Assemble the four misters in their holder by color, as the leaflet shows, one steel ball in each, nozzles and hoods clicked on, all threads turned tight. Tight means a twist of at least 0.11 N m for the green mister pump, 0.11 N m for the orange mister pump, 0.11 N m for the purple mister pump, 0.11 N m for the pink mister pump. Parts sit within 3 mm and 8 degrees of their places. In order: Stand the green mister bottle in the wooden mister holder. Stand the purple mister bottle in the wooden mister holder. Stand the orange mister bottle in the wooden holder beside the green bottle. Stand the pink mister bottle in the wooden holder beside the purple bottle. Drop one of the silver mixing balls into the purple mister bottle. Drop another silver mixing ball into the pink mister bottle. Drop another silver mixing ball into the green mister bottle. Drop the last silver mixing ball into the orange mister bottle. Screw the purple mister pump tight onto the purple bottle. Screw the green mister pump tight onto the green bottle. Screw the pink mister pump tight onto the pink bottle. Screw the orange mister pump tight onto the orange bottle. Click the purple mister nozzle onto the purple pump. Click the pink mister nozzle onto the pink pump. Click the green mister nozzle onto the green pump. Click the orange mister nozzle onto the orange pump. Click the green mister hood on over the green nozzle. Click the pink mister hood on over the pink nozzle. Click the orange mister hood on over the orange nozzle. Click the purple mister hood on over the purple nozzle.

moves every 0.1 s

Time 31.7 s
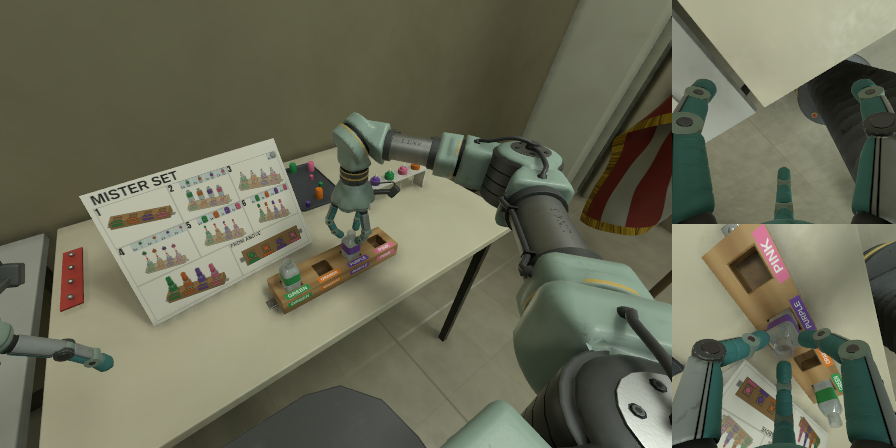C540 R511618378500600500456500410035t500474646i522513646m478513646e572559343 L411594278500600500585500552142t500582647i571459647m429459647e367538223

R500451499
R500444498
R500449499
R500460499
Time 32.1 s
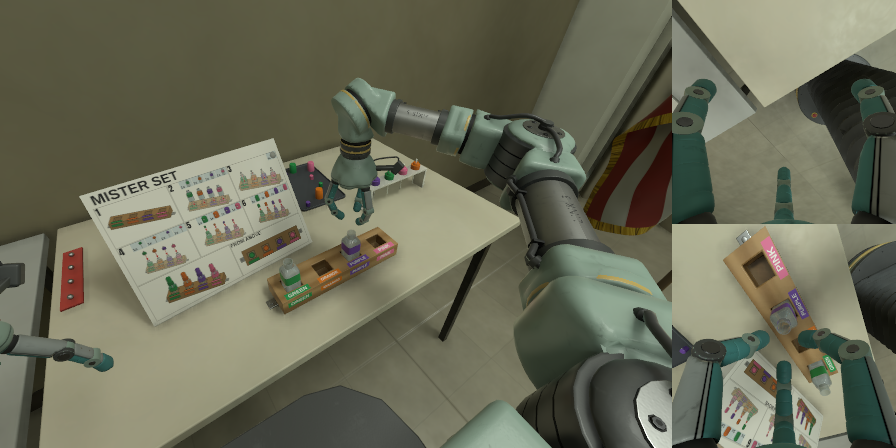C540 R511602378500600500456500410035t500474646i522513646m478513646e572550343 L411594278500600500585500552142t500582647i571459647m429459647e367538223

R500475499
R500487499
hold
hold
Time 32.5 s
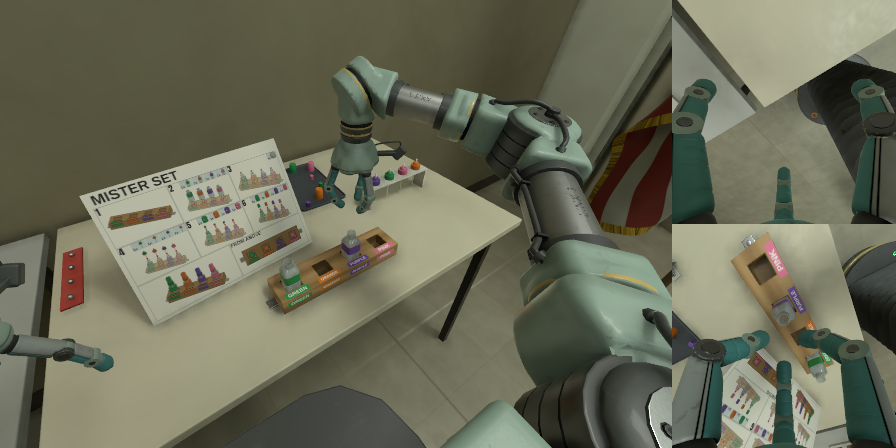C540 R511596378500600500456500410035t500474646i522513646m478513646e572547343 L411594278500600500585500552142t500582647i571459647m429459647e367538223

hold
R500498499
R500494499e498494501 L500494499e500496501
R500486499e498486501 L500487499e500489501
R500476499e498477501 L500477499e500479501
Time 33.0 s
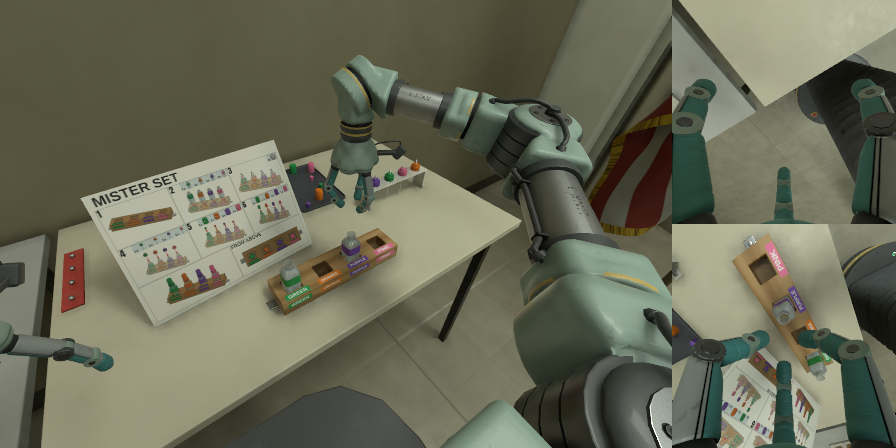C540 R511596378500600500456500410035t500474646i522513646m478513646e572547342 L411594278500600500585500552142t500582647i571459647m429459647e367539222

R501468498e497471501 L500469499e501472501
R501465498e497469500 L501465498e501469501
R501467498e497471501 L501467499e501470501
R500470499e497473501 L501470499e500473502
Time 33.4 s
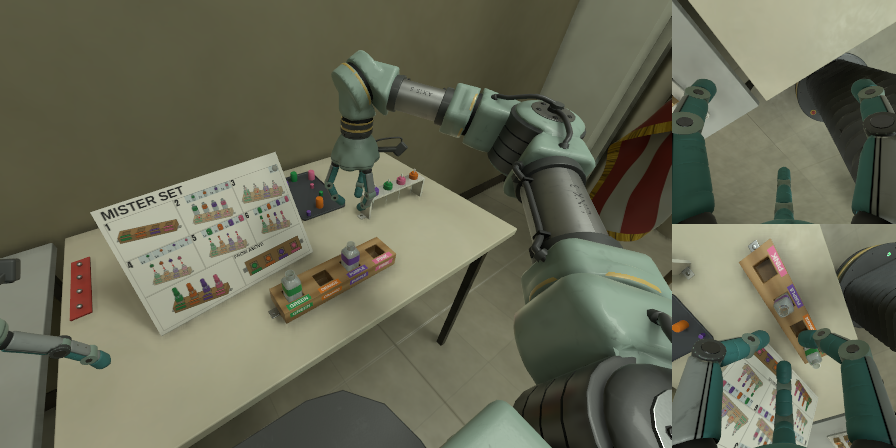C540 R511594378500600500456500410035t500474646i522513646m478513646e572546342 L411592278500600500585500552142t500582647i571459647m429459647e367538222

R500472499e497474501 L500472499e500474502
R500477499e497476501 L500477499e499476502
R500484499e498483501 L500485498e499482500
Le500492502
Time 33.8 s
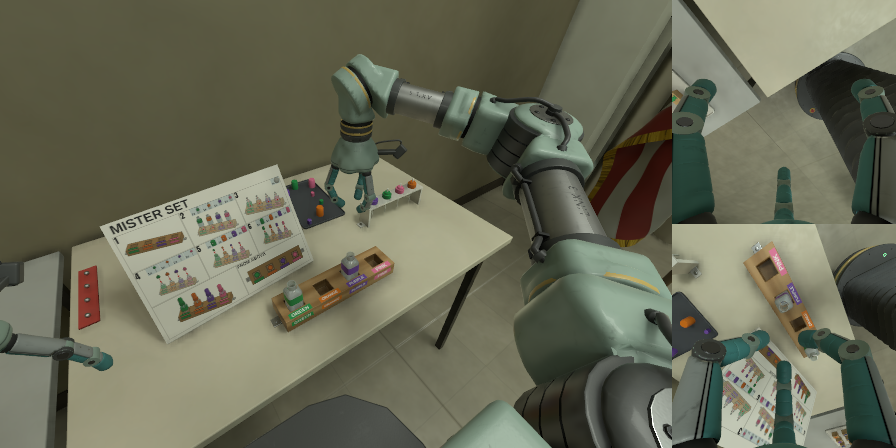C540 R511596378500600500456500410035t500474646i522513646m478513646e572547342 L411594278500600500585500552142t500582647i571459647m429459647e367539223

hold
R500499498
hold
hold
hold
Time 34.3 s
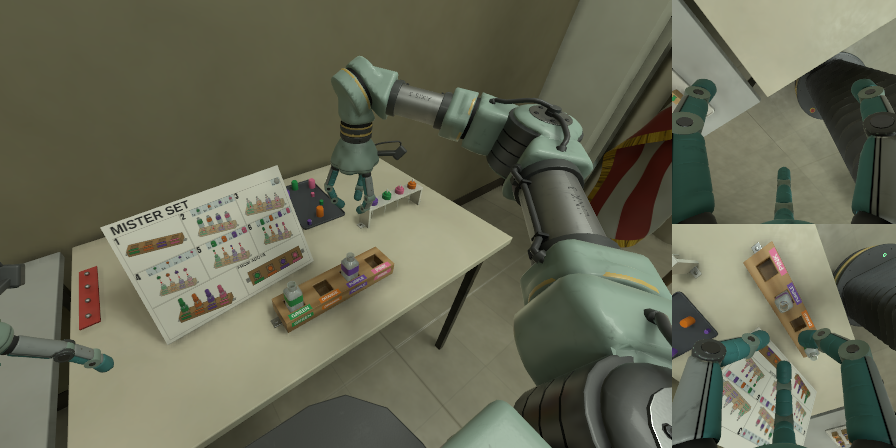C540 R511596378500600500456500410035t500474646i522513646m478513646e572546342 L411595277500600500585500552142t500582647i571459647m429459647e367538222

B500500499
B501501495
B502502487
B503503478
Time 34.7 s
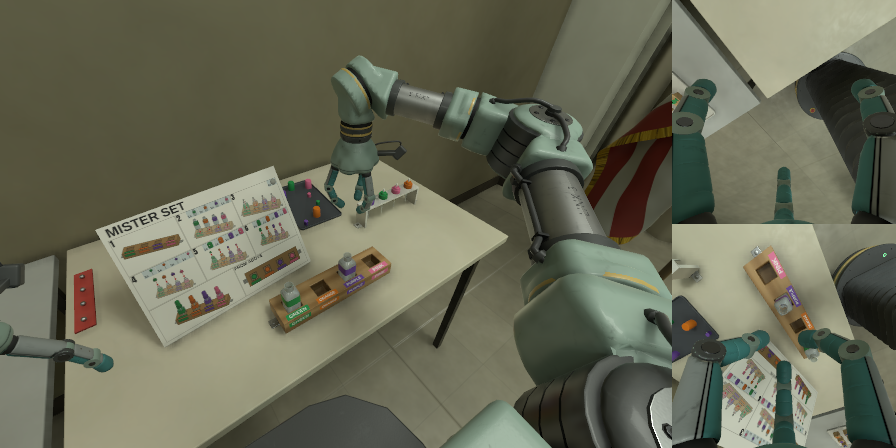C540 R511596378500600500456500410035t500474646i522513646m478513646e571546343 L411594277500600500585500552142t500582647i571459647m429459647e367538221

B504504470
B505505462
B506506454
B507507447
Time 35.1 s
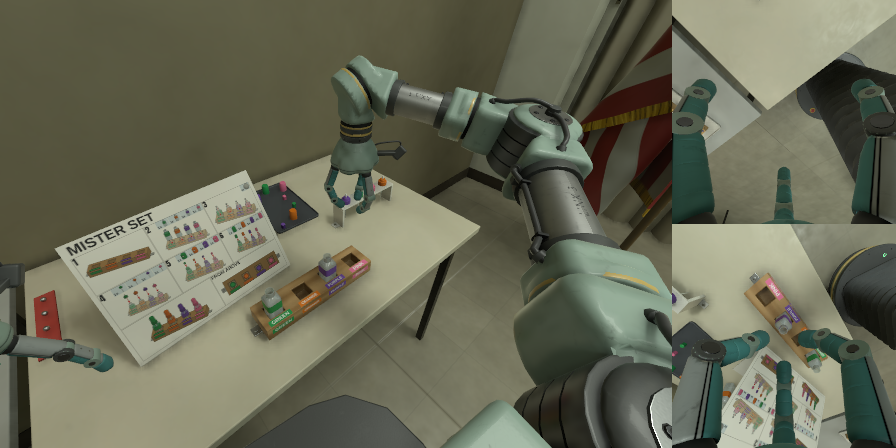C540 R511596378500600500456500410035t500474646i522513646m478513646e570546344 L411595277500600500585500552142t500582647i571459647m429459647e367538220

B508508441
B509509435
B510510429
B511510424
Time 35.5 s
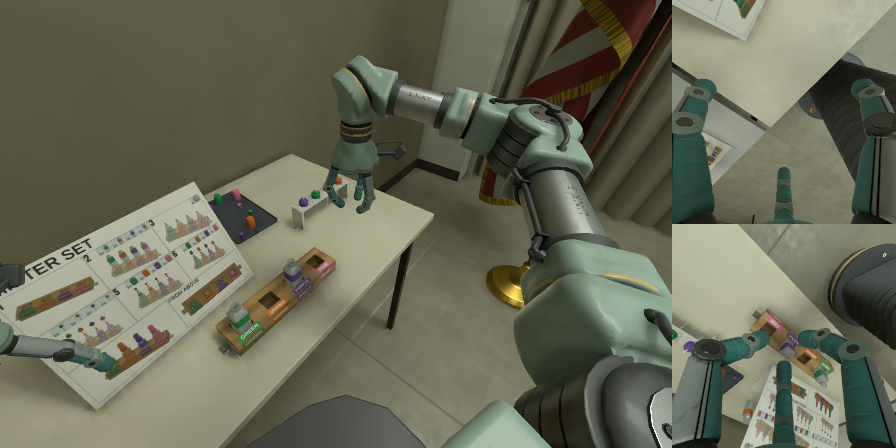C540 R511596378500600500456500410035t500474646i522513646m478513646e569546344 L411594277500600500585500552142t500582647i571459647m429459647e368538219

B511511419
B512511415
B512512412
B513512411
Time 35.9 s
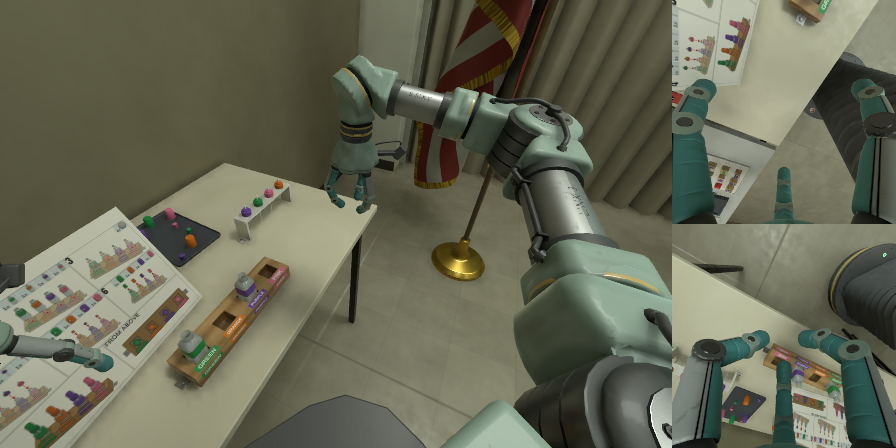C540 R511596378500600500456500410035t500474646i522513646m478513646e569546344 L411594277500600500585500552142t500582647i571459647m429459647e368538218

B513512409
B513512408
B513512408
B513512410
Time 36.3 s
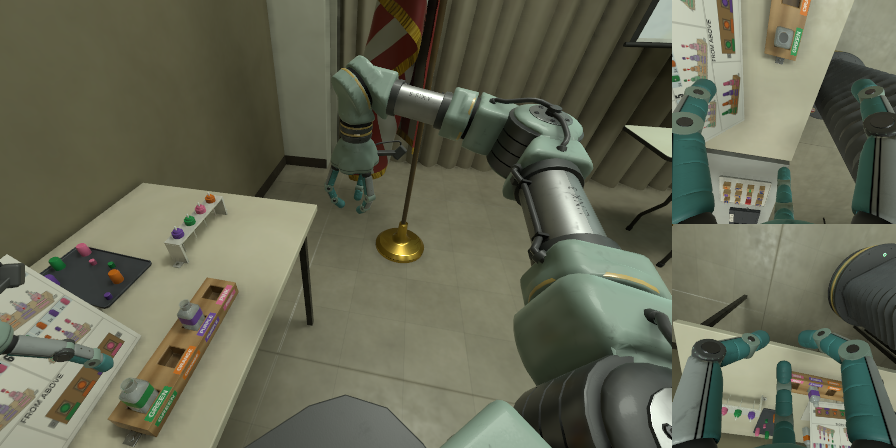C540 R511596378500600500456500410035t500474646i522513646m478513646e569546344 L411594277500600499585500552142t500582647i571459647m429459647e368538218

B513512411
B512511413
B511511416
B511510421
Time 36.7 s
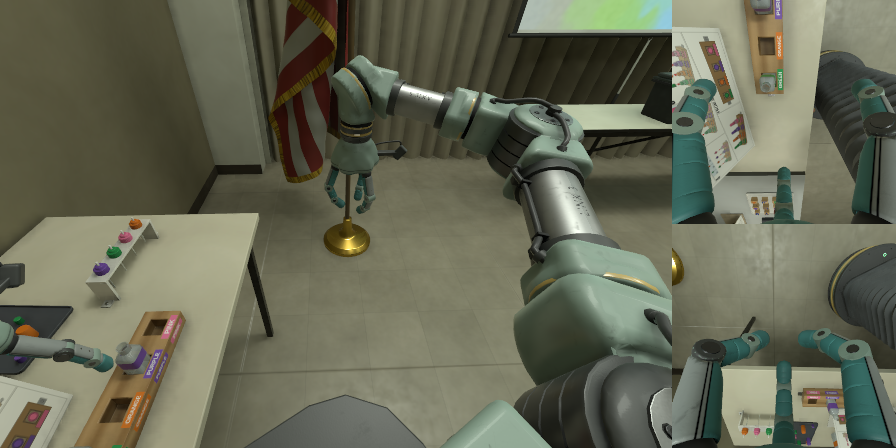C540 R511596378500600500456500410035t500474646i522513646m478513646e569546344 L411594277500600499585500552142t500582647i571459647m429459647e368538218

B511510425
B510509430
B509509436
B508508443
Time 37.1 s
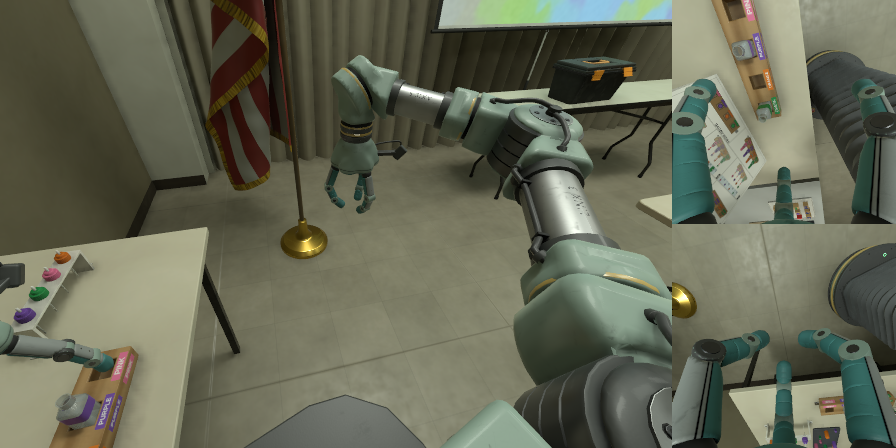C540 R511596378500600500456500410035t500474646i522513646m478513646e570546343 L411594277500600499585500552142t500582647i571459647m429459647e368538219

B507507450
B505506456
B504505464
B504504472
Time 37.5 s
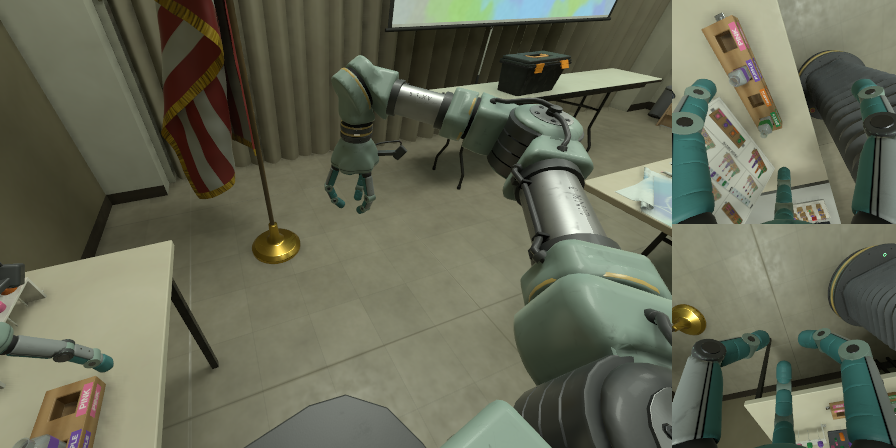C540 R511596378500600500456500410035t500474646i522513646m478513646e571546343 L411594277500600499585500552142t500582647i571459647m429459647e367538221

B503503481
B502501489
hold
hold
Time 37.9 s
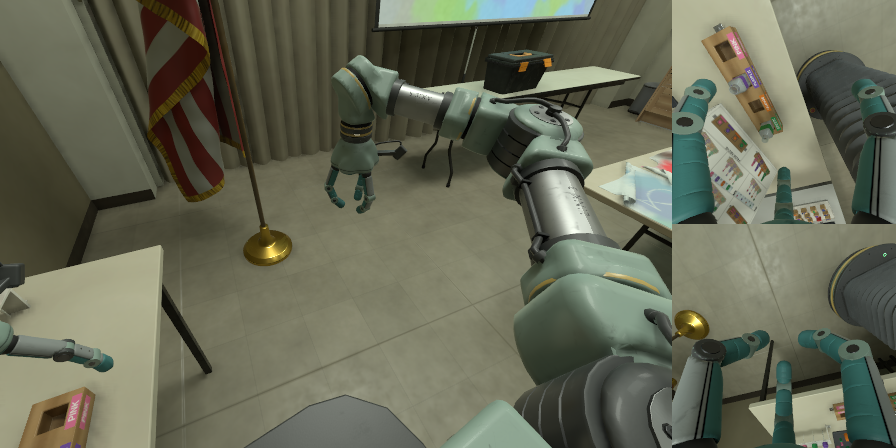C540 R511596378500600500456500410035t500474646i522513646m478513646e572546342 L411594277500600499585500552142t500582647i571459647m429459647e367538222

hold
hold
L500499499
hold
hold
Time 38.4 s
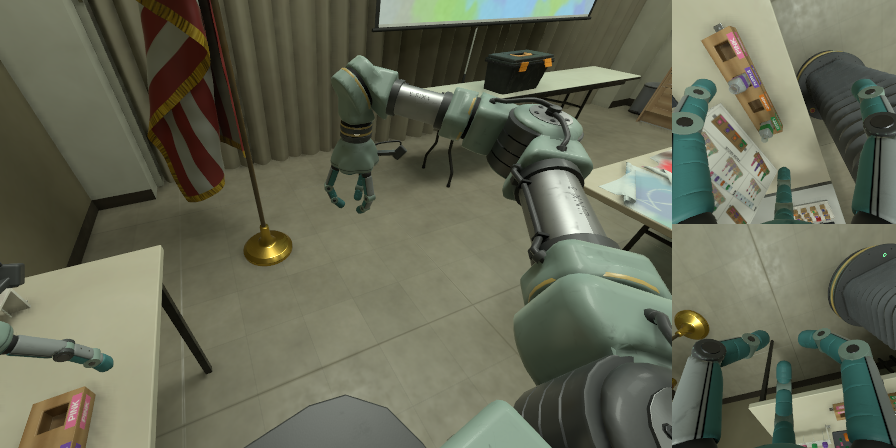C540 R511596378500600500456500410035t500474646i522513646m478513646e572546343 L411594277500600500585500552142t500582647i571459647m429459647e367538223

hold
hold
B499502505
B498506513
B498507515
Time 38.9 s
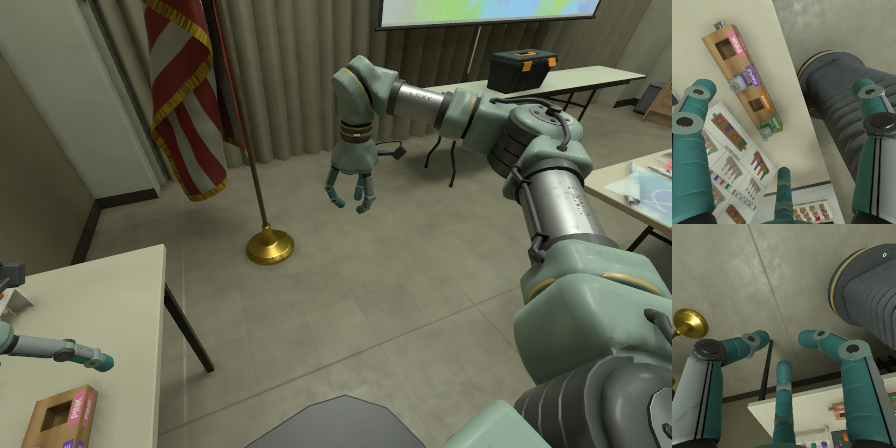C540 R511596378500600500456500410035t500474646i522513646m478513646e571546342 L410594277500600499585500552142t500582647i571459647m429459647e366538222

hold
hold
hold
hold
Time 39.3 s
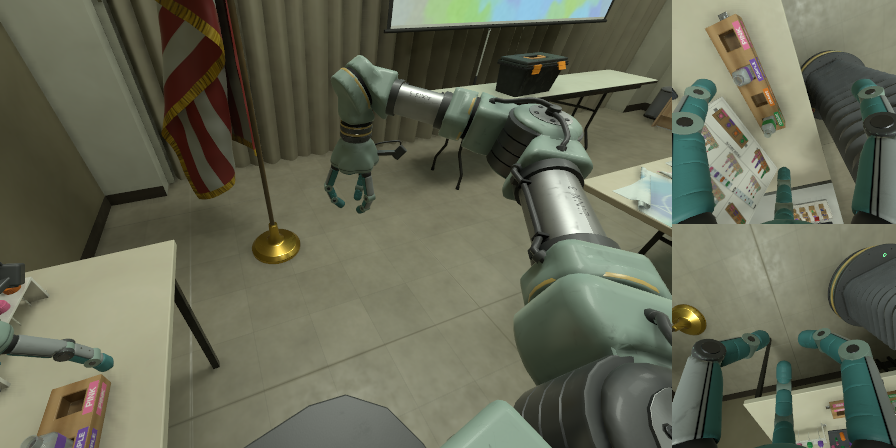C540 R511596378501600500456501410035t500474646i522513646m478513646e572546343 L411595278501600500585500552142t500582647i571459647m429459647e368538223

hold
hold
hold
hold
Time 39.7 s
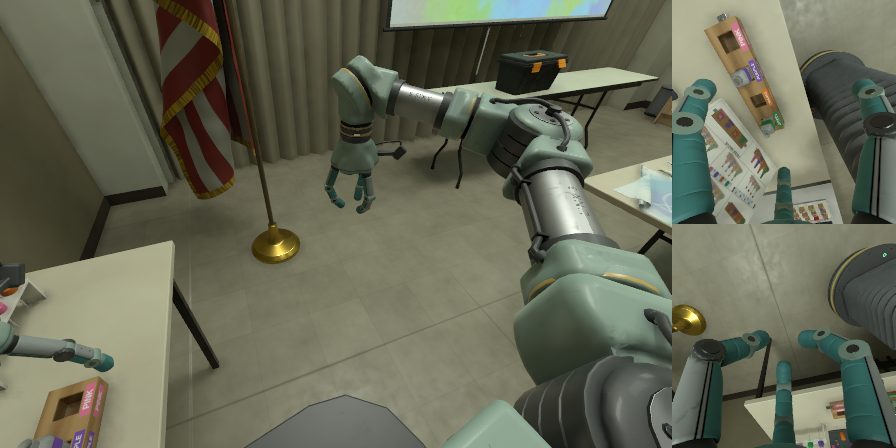C540 R511596378500600500456500410035t500474646i522513646m478513646e572546342 L411594277500600500585500552142t500582647i571459647m429459647e367538222

hold
hold
L500490499500499500500t500498500i498501500m502501500
L497480497500497500500t500490500i491505500m509505500
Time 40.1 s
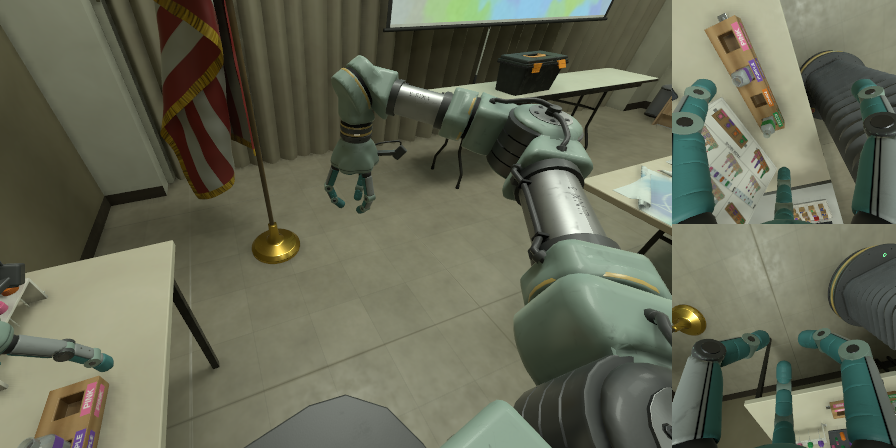C540 R511596378500600500456500410035t500474646i522513646m478513646e572546342 L411594277500600499585500553142t500581647i570459647m430459647e367538222

L485466490500495500500t500488500i490506500m510506500
L471459480500493500500t500490500i490506500m510506500
L453466469500491500500t500493500i491505500m509505500
L440480461500490500500t500494500i490505500m510505500
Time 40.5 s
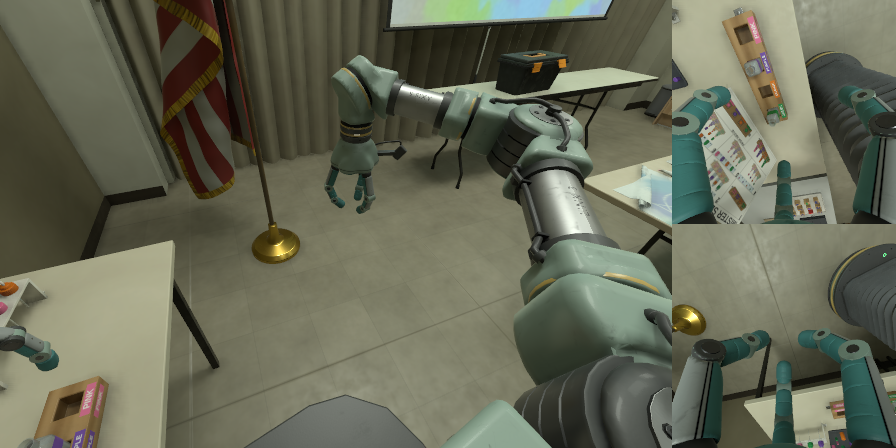C540 R511596378500600500456500410035t500474646i522513646m478513646e572546342 L403583273500600500581500558118t500568647i558467647m442467647e366533213

L432496457500490500500t500495500i490505500m510505500
L429504456500490500500t500494500i491506500m509506500
L429508456500490500500t500493500i491506500m509506500
L430509456500489501500t500492500i490506500m510506500
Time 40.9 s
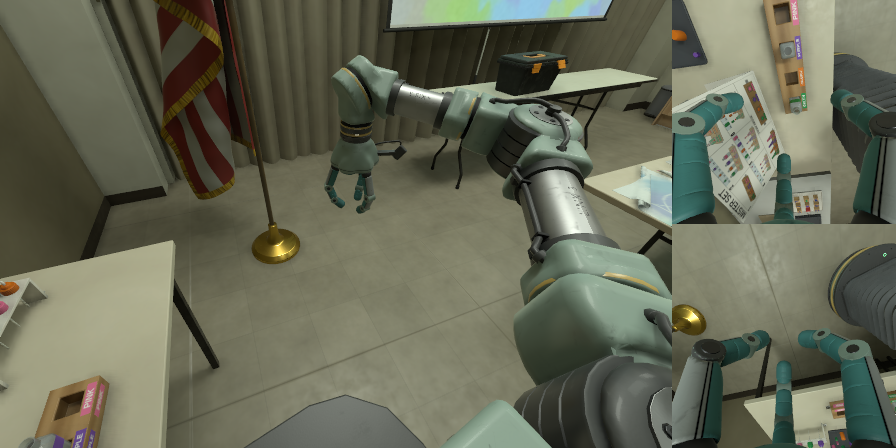C540 R511596378500600500456500410035t500474646i522513646m478513646e572546343 L381583260501600500574499567095t500560647i546473647m454473647e365537192

L430509455499489501500t500492500i490506500m510506500
L430509455499489501500t500491500i490506500m510506500
L430508455499490501500t500491500i489506500m511506500
L430509456500490501500t500491500i489506500m511506500
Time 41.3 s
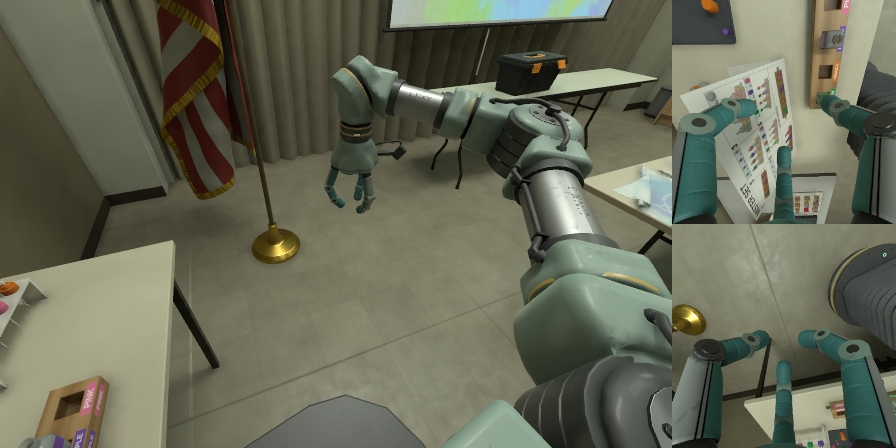C540 R511596378500600500456500410035t500474646i522513646m478513646e572546343 L358586245501600500565499576069t500549647i534480647m466480647e366542177

L430508456500490501500t500488500i495503500m505503500
L430509456500489501500t500488500i495503500m505503500
L430508456499489501500t500487500
L430508456499490501500t500495498i491505497m509505497
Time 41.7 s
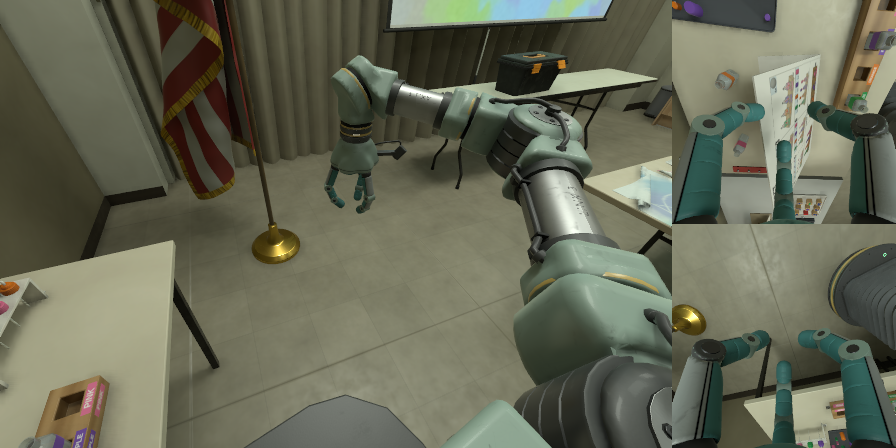C540 R511596378500600500456500410035t500474646i522513646m478513646e572546343 L335590231501600500556499583049t500535647i527485647m473485647e367546171

L430509456499490501500t500483494i477513489m523513489
L432512457500490501500t500498500i501499500m499499500
L436523461500490501500
L444537466500490502500
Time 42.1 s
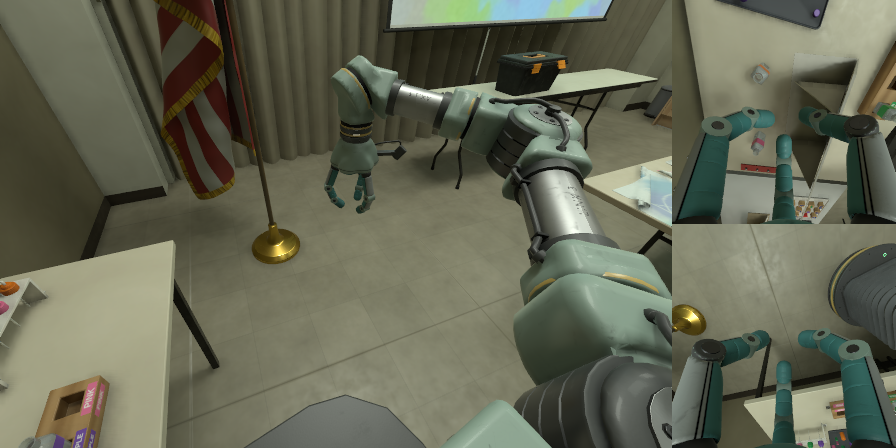C540 R511596378500600500456500410035t500474646i522513646m478513646e572546343 L312594217502600500546499589034t500528646i520488645m480488645e366546174

L459555475499490502500
L474568484499490502500
L487575493500490501500
L496574498500490501500
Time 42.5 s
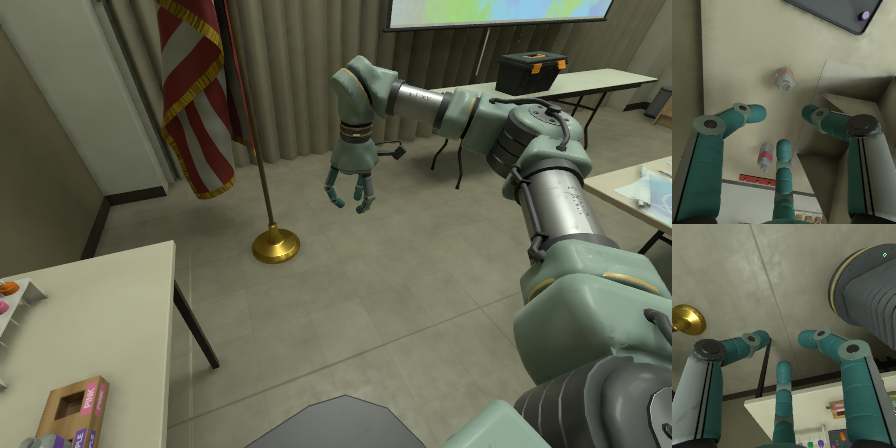C540 R511596378500600500456500410035t500474646i522513646m478513646e572546343 L301614210501600499536500593044t500530647i526485646m474485646e364552180

L500560500501492501500
L502543501
L502523500501497501500
hold
